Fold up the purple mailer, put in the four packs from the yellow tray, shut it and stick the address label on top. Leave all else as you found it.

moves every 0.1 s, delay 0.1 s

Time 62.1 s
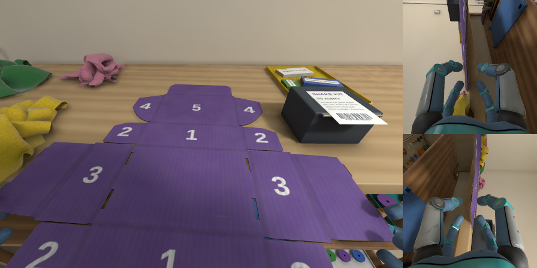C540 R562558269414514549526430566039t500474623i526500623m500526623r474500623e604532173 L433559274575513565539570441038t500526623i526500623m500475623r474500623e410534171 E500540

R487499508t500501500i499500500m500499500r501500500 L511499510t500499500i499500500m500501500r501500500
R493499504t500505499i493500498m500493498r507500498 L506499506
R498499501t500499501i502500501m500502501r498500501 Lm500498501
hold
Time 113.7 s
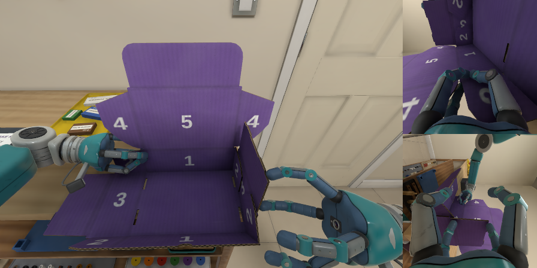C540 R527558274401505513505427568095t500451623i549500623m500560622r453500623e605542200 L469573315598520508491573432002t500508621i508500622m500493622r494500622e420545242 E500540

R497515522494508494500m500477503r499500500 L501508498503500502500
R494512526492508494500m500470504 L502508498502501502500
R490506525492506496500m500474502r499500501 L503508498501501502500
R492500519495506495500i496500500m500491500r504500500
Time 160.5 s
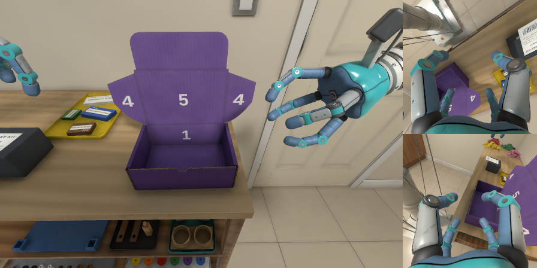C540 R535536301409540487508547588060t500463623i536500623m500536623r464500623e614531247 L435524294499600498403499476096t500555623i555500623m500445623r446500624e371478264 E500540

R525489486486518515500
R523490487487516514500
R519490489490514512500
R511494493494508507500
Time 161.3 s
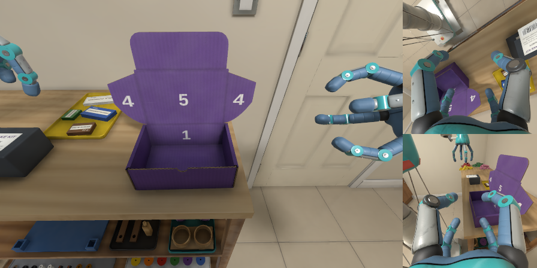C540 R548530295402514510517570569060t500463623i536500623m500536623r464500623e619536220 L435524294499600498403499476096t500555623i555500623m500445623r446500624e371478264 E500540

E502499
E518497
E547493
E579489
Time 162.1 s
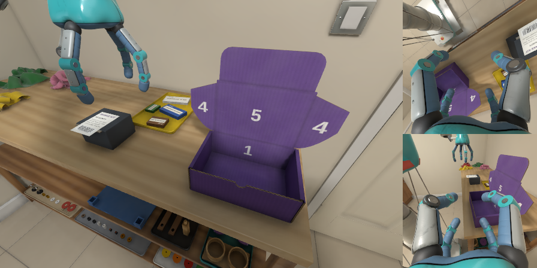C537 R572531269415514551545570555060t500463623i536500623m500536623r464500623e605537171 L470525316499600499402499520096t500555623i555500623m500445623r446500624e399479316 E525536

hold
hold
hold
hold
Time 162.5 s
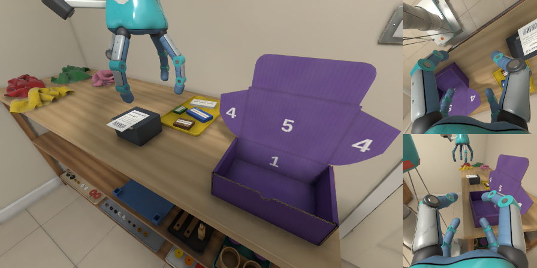C536 R576532261421514560551570550060t500463623i536500623m500536623r464500623e598538161 L480526319499600499405499530096t500555623i555500623m500445623r446500624e409480327 E531536

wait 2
B500500499
B500500496
B499500490
B498500482
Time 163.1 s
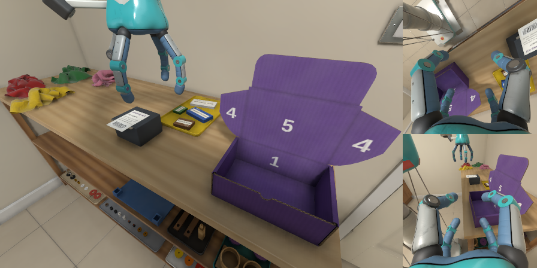C536 R576532261421514560551570550060t500463623i536500623m500536623r464500623e598538161 L480526319498600499405499530096t500555623i555500623m500445623r446500624e409480327 E531536

L499498498 B498499475
R500498498 B498499470
B497498465
B496497459
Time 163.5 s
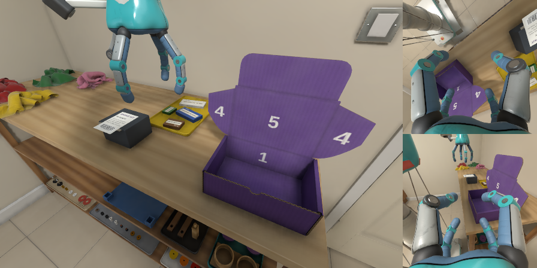C536 R577532261421514560551570550060t500463623i536500623m500536623r464500623e599538162 L480525319499600499405499530096t500555623i555500623m500445623r446500624e408480326 E531536

L501499500 B496496452
R499499499 B496495447
R500499499 B495494442
B494493436
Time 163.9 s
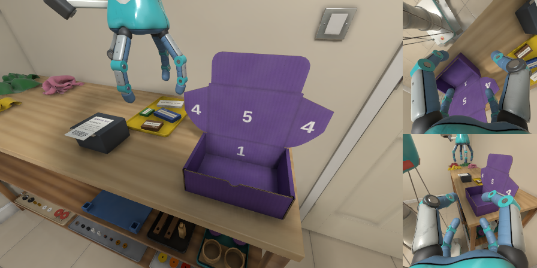C536 R577532261421514560551570550060t500463623i536500623m500536623r464500623e600538163 L480526319499600499405499530096t500555623i555500623m500445623r446500624e408480326 E531536

B494491430
B495490424
L501499500 B495488419
R501500500 B495487416
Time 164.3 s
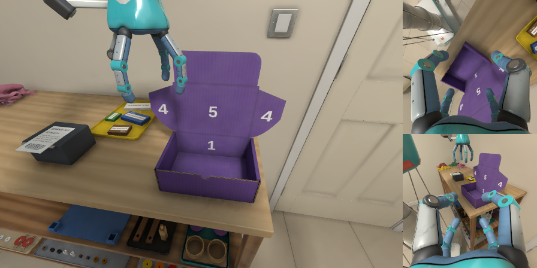C536 R577532261421514560551570550060t500463623i536500623m500536623r464500623e600538163 L480526319499600499405499530096t500555623i555500623m500445623r446500624e407480325 E531536

B495485412
L500499500 B496483408
R501499500 B496482405
B496480404
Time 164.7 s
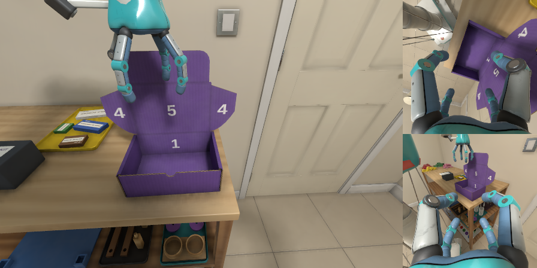C536 R577532261421514560551570550060t500463623i536500623m500536623r464500623e600538164 L481526319499600499405499530096t500555623i555500623m500445623r446500624e407480325 E531536

B496479404
L499499499 B496476408
B495474411
B494472407
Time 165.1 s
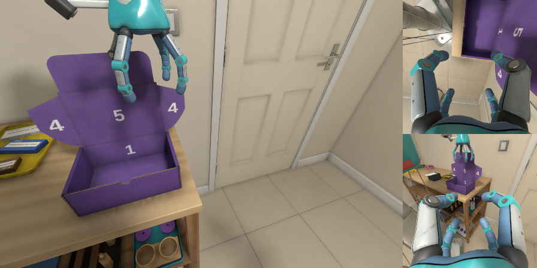C536 R577532261421514560551570550060t500463623i536500623m500536623r463500623e600538163 L481526319498600499405499530096t500555623i555500623m500445623r446500624e407480325 E531536

B494470407
B494468410
R501499500 B494466413
B494464415
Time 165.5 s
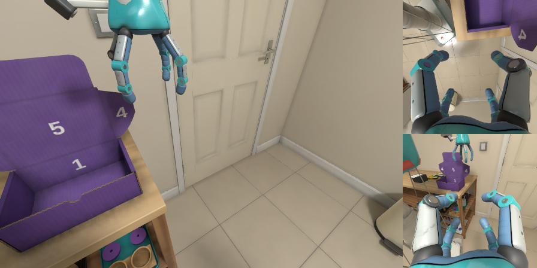C536 R577532261421514560551570550060t500463623i536500623m500536623r463500623e600538164 L481526319498600499405499530096t500555623i555500623m500445623r446500624e406480325 E531536

B494462422
L500499500 B493459427
B493457431
B493455434
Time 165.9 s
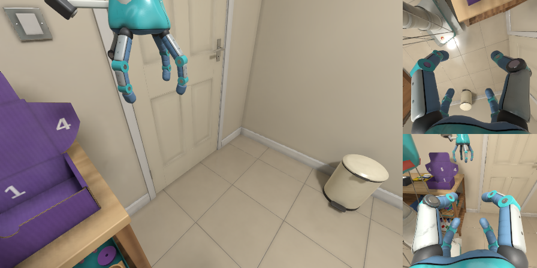C536 R577532261421514560551570550060t500463623i536500623m500536623r463500623e600538163 L481526319499600499405499530096t500555623i555500623m500445623r446500624e407480325 E531536

B493453438
B493452445
B493450451
B493448457
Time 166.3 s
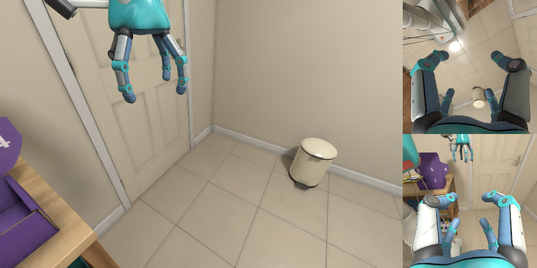C536 R577532261421514560551570550060t500463623i536500623m500536623r463500623e599538162 L481526319498600499405499530096t500555623i555500623m500445623r446500624e408480326 E531536

B493447460
L499499499 B494446457
B495445454
B497444462
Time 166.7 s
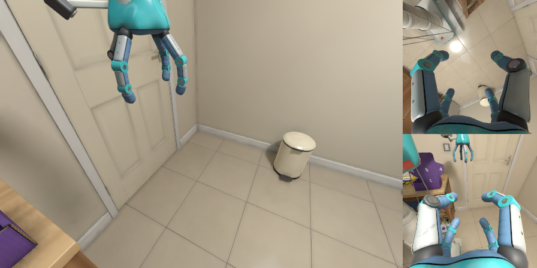C536 R577532261421514560551570550060t500463623i536500623m500536623r463500623e599538162 L481526319499600499405499530096t500555623i555500623m500445623r446500624e409480326 E531536

B498443468
R499499500 B500442472
B502442476
B500441486
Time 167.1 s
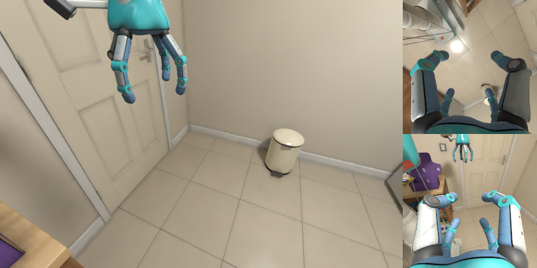C536 R577532261421514560551570550060t500463623i536500623m500536623r463500623e599538161 L481526319499600499405499530096t500555623i555500623m500445623r446500624e409480326 E531536

B494440503
R498498500 L497499499 B482441502
B471443504
B461445509
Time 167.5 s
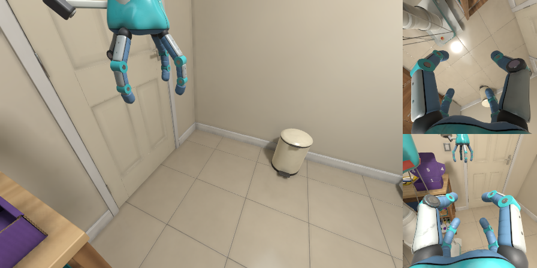C536 R577532261421514560550571550060t500463623i536500623m500536623r463500623e598537160 L480526319498600498405499530096t500555623i555500623m500445623r446500624e411480329 E531536

R499498498 B453446515
B447448521
L499499500 B442450525
B438452527
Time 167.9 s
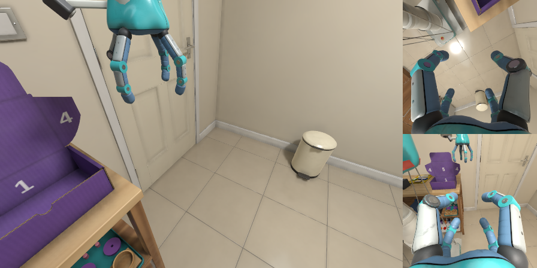C536 R577532261421514560551570550060t500463623i536500623m500536623r463500623e599538162 L480526319499600499405499530096t500555623i555500623m500445623r446500624e414480332 E531536

B437454528
B438457527
B441458527
R500499501 B446460523
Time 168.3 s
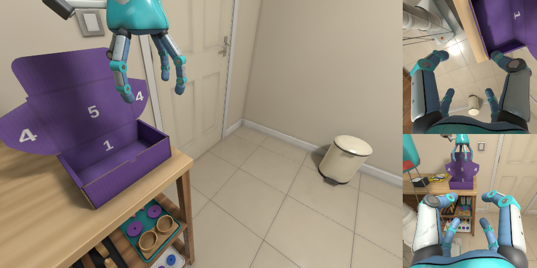C536 R577532261421514560551570550060t500463623i536500623m500536623r463500623e599538162 L480526319499600499405499530096t500555623i555500623m500445623r446500624e413480332 E531536

B452462517
L501499501 B459463510
B468464502
B478464494
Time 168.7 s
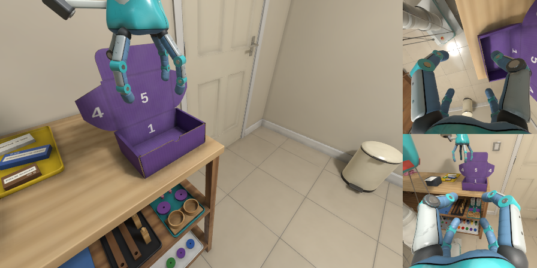C536 R577531261421514560551570550060t500463623i536500623m500536623r463500623e599538161 L480525319499600499405499530096t500555623i555500623m500445623r446500624e411480330 E531536

hold
R502500501 L502500502
hold
hold
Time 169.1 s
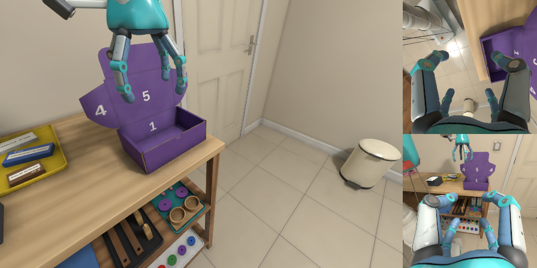C536 R577532261421514560551570550060t500463623i536500623m500536623r463500623e598538160 L480526319498600499405499530096t500555623i555500623m500445623r446500624e409480327 E531536

hold
hold
hold
hold
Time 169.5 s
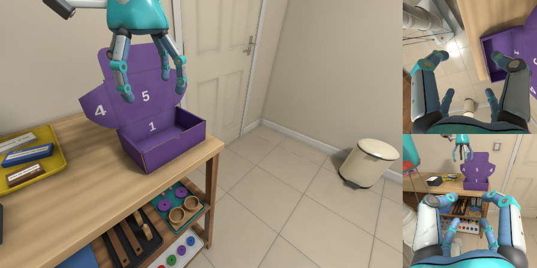C536 R577532261421514560551570550060t500463623i536500623m500536623r463500623e598538161 L480526319499600499405499530096t500555623i555500623m500445623r446500624e409480327 E531536

hold
hold
R500500499 L500500499 B500500500
R500505500e505502498 L500505500e500509500
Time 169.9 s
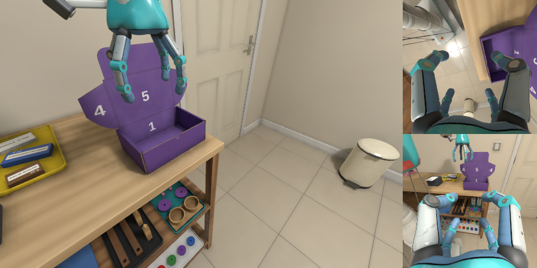C536 R577532261421514560551570550060t500463623i536500623m500536623r463500623e598538161 L480526319499600499405499530096t500555623i555500623m500445623r446500624e409480327 E531536

R500512502e509507497 L500513502e500518500
R500515497e507510494 L501515499e503521501
R500510494e506507495 L501509496e503517501
Re505502497 L500503498
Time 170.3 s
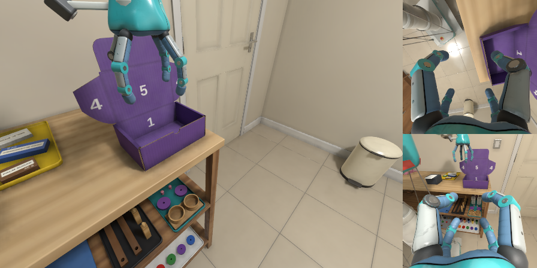C536 R577532260421514560551570550060t500463623i536500623m500536623r463500623e601535159 L481526319498600499405499530096t500555623i555500623m500445623r446500624e410481327 E531536

R500500502
L499499501
hold
hold
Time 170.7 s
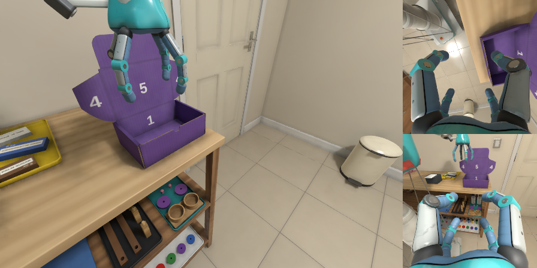C536 R577532261421514560551570550060t500463623i536500623m500536623r463500623e602534158 L481525319498600499405499530096t500555623i555500623m500445623r446500624e410482327 E531536

R499499500 L499499498 E503499
E522496
E551492
L499499500 E578488
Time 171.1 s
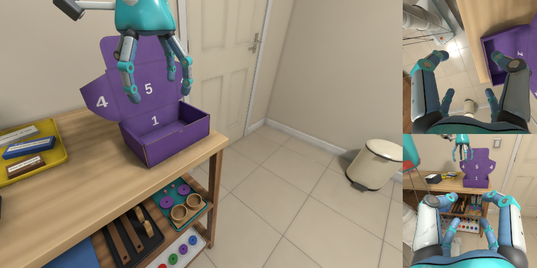C535 R579532257424514564553570547060t500463623i536500623m500536623r463500623e599535154 L485526320498600499406499535096t500555623i555500623m500445623r446500624e415482331 E534535

E589486
E578488
E550492
hold
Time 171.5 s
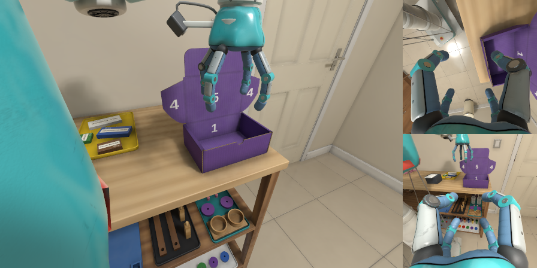C532 R584533229451514586566570526060t500463623i536500623m500536623r463500623e568536125 L518527320498600499424499565096t500555623i555500623m500445623r446500624e456483355 E554532

hold
hold
hold
hold
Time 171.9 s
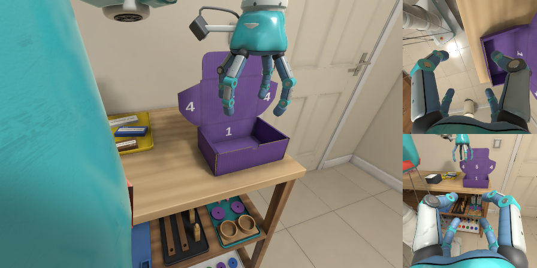C532 R584533225455514588567570523060t500463623i536500623m500536623r463500623e563536122 L523527319498600500428499569096t500555623i555500623m500445623r446500624e463483357 E557531

hold
L485495508500497500500t500502500i502500500m500498500r497500500
L469492518500495500500t500503500i503500500m500497500
L455489526500493499500
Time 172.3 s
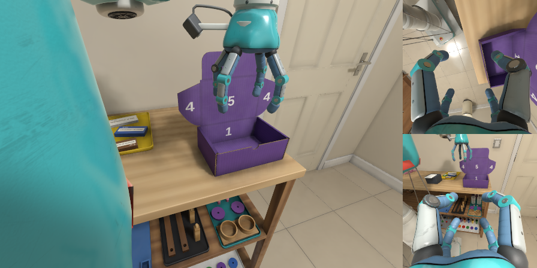C532 R584534225455514588567570523060t500463623i536500623m500536623r463500623e562536122 L519526322498600499426499567098t500556623i555500623m500445623r444500624e459482358 E557531

L449487529500491499500
L449488530500491500500
L451490530500492500500
L452495532501492500500
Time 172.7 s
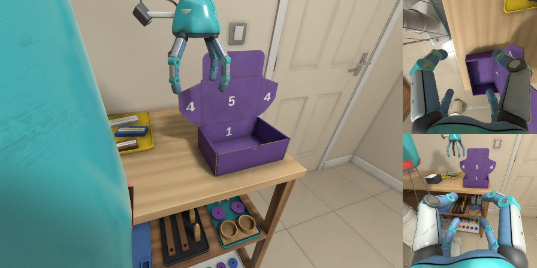C532 R584533225455514588567570523060t500463623i536500623m500536623r463500623e563536122 L498522335499600499418500557101t500558623i557500623m500443623r443500624e431465353 E557531

L451500535501492500500i501500500
L452508538500493500500e483449462
L455516540500495500500
L457522541500496500500
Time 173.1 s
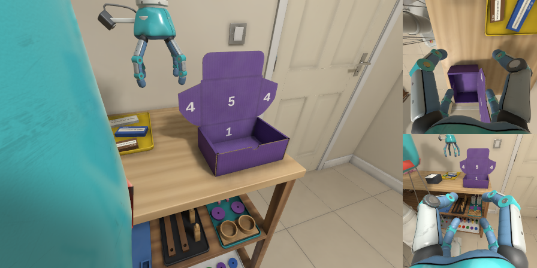C532 R584534225455514588567570523060t500463623i536500623m500536623r463500623e563536122 L476524351500600499412500547101t500558623i558500623m500443623r443500624e416437336 E557531

L458525540501495500500
L458525539501495500500
L459525539500496501500
L459526539500496501500
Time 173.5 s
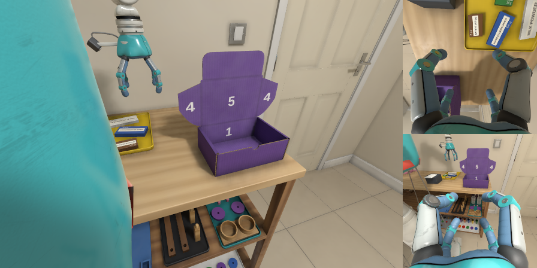C532 R584534225455514588567570523060t500463623i536500623m500536623r463500623e562536122 L458536368500600499409500541102t500558623i558500623m500443623r443500624e415435333 E557531

L459526539501496500500
L459526539501496500500
L460525538500496500500
L460525538500496500500
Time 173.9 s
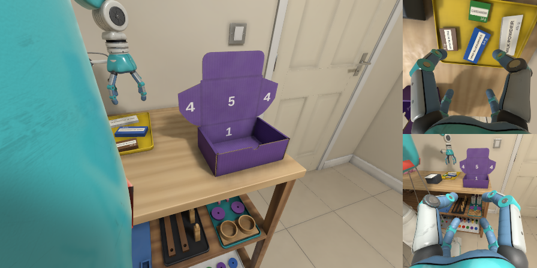C532 R584534225455514588567570523060t500463623i536500623m500536623r463500623e562536122 L439548386500600499406500535102t500558623i558500623m500443623r443500624e415443338 E557531

L462524537501496500500
L466521533501497500500
L470518528501497500500
L476514523
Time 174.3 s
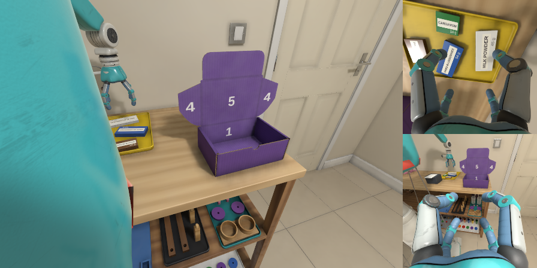C532 R584534225455514588567570523060t500463623i536500623m500536623r463500623e562536122 L424558401500600499405500530102t500558623i558500623m500443623r443500624e416457345 E557531

L481511518501498500500
L489506511
L496501503
hold
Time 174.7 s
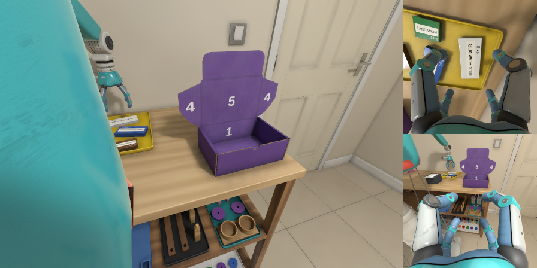C532 R584534225455514588567570523060t500463623i536500623m500536623r463500623e562536122 L417563407500600500404500528102t500558623i558500623m500443623r443500624e418467348 E557531

hold
L498515500t500499500i499500500m500501500
L497532500t500496500i495500500m500505500r504500500
L498535499t500498500i498500500m500501500r501500500
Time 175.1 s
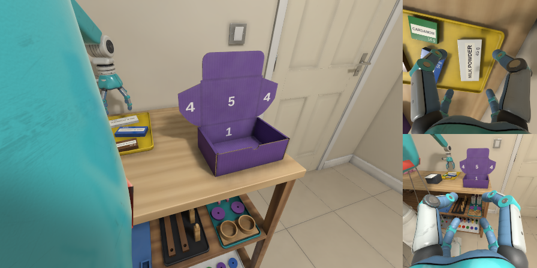C532 R584534225455514588567570523060t500463623i536500623m500536623r463500623e562536122 L416568407500600500404500528101t500557623i558500623m500443623r443500624e418469348 E557531

L498529500500499500500t500497500i496500500m500504500r504500500
L498522499t500502500i500500499m500500499r499500500
L499515499t500497500i494500500m500506500r505500500
L500507500t500501500i501500500m500499500r499500500
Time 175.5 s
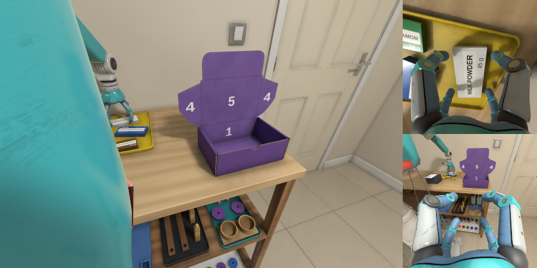C532 R584534225455514588567570523060t500463623i536500623m500536623r463500623e562536122 L415580407500600500404500527096t500555623i554500623m500446623r445500624e420482349 E557531

L500502500m500498500
Lt500501500
Lt500496500i495500500m500504500r503500500
Lt500487500i488500500m500512500r510500500
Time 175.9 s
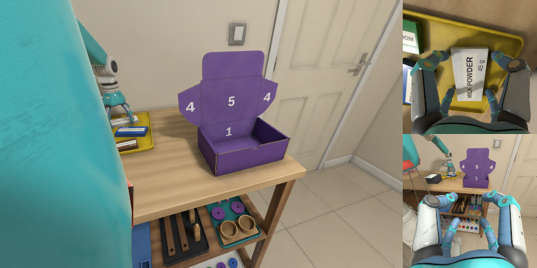C532 R584534225455514588567570523060t500463623i536500623m500536623r463500623e562536122 L416581407500600500404500527096t500555623i555500623m500445623r445500624e421484349 E557531

hold
Lt500491500i489500500m500512500r511500500
Lt500506500i499500500m500501500r501500500
Lt500502499i494500499m500505499r504500499
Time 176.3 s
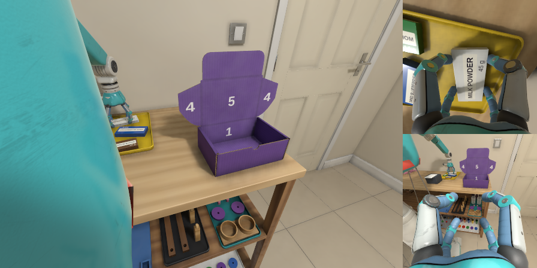C532 R584534225455514588567570523060t500463623i536500623m500536623r463500623e562536122 L416581407500600500404500527078t500546624i546500623m500455623r453500624e421484349 E557531

Lt500497500i489500499m500510499r510500499
Lt500492499i486500498m500514498r514500498
Lt500493500
hold
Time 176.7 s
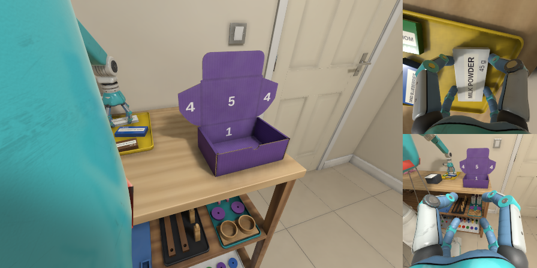C532 R584534225455514588567570523060t500463623i536500623m500536623r463500623e562536122 L415581407500600500404500527078t500548623i542500623m500457623r454500623e421484349 E557531

Li490500499
hold
hold
L500481499
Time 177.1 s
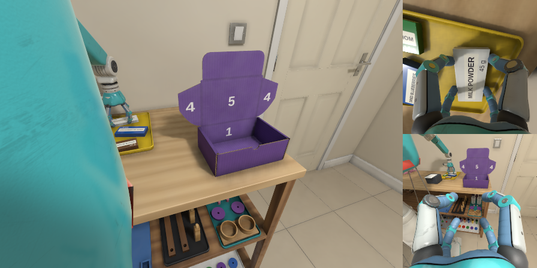C532 R584534225455514588567570523060t500463623i536500623m500536623r463500623e562536122 L416581407500600500404500527077t500548623i542500623m500457623r454500623e421484349 E557531

L501465498
L509459488
L520464476500501500500
L530475465500502501500
